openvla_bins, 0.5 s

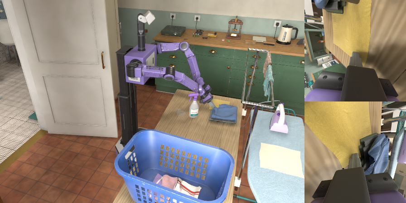R 538 46 2213, 67 72 17, 66 -48 -58, 0. L 549 -32 2346, 64 74 19, -69 45 57, 0. Base. Camera 2032, -1 -85 -53

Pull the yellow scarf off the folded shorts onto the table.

139 130 124 127 129 126 0 114 123 136 128 128 128 0 128 128 128
